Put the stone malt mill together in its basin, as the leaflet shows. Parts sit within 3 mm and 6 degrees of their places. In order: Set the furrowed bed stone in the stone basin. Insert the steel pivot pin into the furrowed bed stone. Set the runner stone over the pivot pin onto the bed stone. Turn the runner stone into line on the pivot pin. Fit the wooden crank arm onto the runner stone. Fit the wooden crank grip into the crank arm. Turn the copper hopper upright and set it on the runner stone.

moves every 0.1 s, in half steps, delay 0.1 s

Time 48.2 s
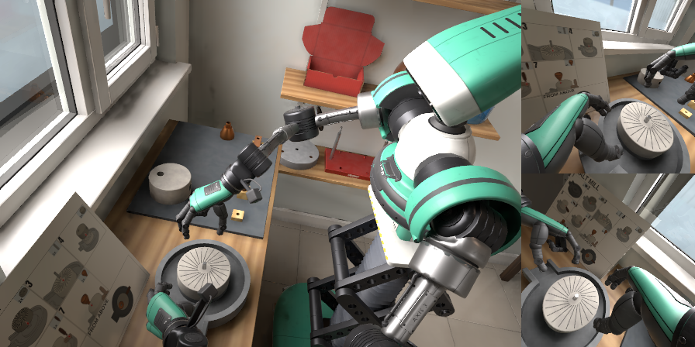C540 R491673395501598482401498484065t515507625i524587626m507587625r490540566l479539559e553644483 L484688356527570566592500462065t515494624i524413625m507414625r490460566l479461559e576660318

R468494614469542487500e535514573 L486448564504474487500e502510510
R468500614468542484500e539516566 L485444580504468484500
R467504615468544484500e539514560 L483448588504466482500
R469506616470544485500e540510554 L481458591505464480500
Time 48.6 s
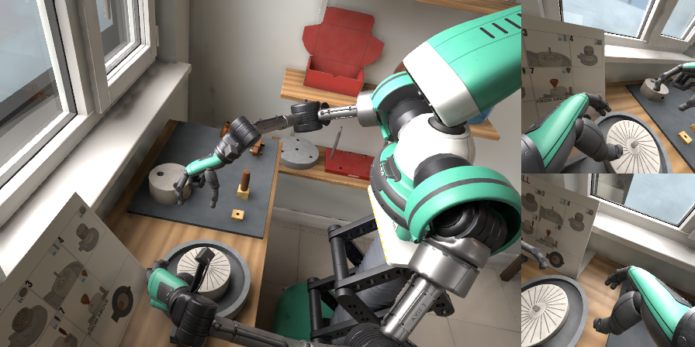C540 R484671418502592460401508513065t515507625i524587626m507587625r490540566l479539559e560647498 L481678369522567571597491478065t515494624i524413625m507414625r490460566l479461559e576662319

R470506615470542485500e540508549 L481466596508462479500
R470506615469542487500e537506543 L482474598506460479500
R470510615469542487500e535506538 L481484600506460479500
R469512612469542487500e531504531 L479488601505458480500
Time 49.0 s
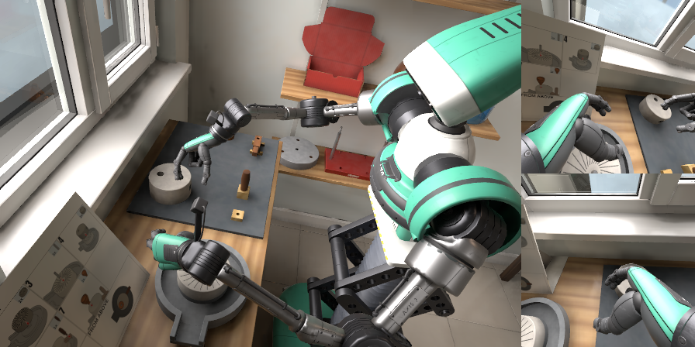C540 R477672441496580440411525539065t515507625i524587626m507587625r490540566l479539559e569649509 L477671388511562578597478504065t515494624i524413625m507414625r490460566l479461559e572663325

R470518610470542485500e528502525 L480492602506458479500
R471526611470542485500e523504521 L481496600506458479500
R472530609471542486500e519504516 L481500600506460479500
R476534598475538487500 L482510603506460479500e465494583
